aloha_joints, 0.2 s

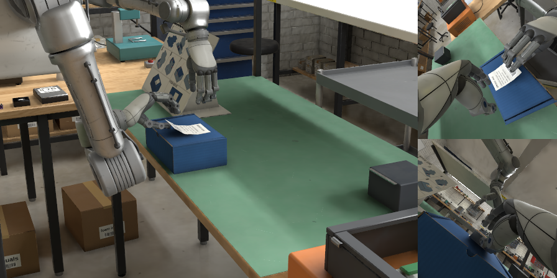R joints 16 7 -85 86 -82 -78 96, 429 134 904, 85 9 -52, 50 17 85, 28, tips 15 29 134, 25 72 135, 7 72 135, -11 73 131. L joints 52 58 -65 120 78 -65 -19, 529 179 949, -1 26 -97, -4 96 26, 49, tips 13 -18 134, 25 -83 136, 7 -83 135, -12 -85 132. Torso joints 823. Base. Camera -109 -1514 1477, 35 87 -35, 93 -37 -2
[0.915, 1.009, -1.128, 2.089, 1.356, -1.138, -0.325, 0.48, 0.013, -0.018, 0.134, 0.025, -0.083, 0.136, 0.007, -0.083, 0.135, -0.012, -0.085, 0.132, 0.280, 0.122, -1.478, 1.499, -1.433, -1.357, 1.668, 0.27, 0.015, 0.029, 0.134, 0.025, 0.072, 0.135, 0.007, 0.072, 0.135, -0.011, 0.073, 0.131, 0.823, 0.000, 0.000, 0.000]

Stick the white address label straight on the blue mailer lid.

[0.892, 0.964, -1.154, 2.108, 1.281, -1.130, -0.267, 0.48, 0.013, -0.018, 0.134, 0.025, -0.084, 0.136, 0.007, -0.084, 0.136, -0.012, -0.085, 0.131, 0.280, 0.121, -1.479, 1.498, -1.433, -1.357, 1.668, 0.27, 0.015, 0.029, 0.135, 0.025, 0.072, 0.135, 0.007, 0.073, 0.135, -0.011, 0.073, 0.131, 0.823, 0.000, 0.000, 0.000]
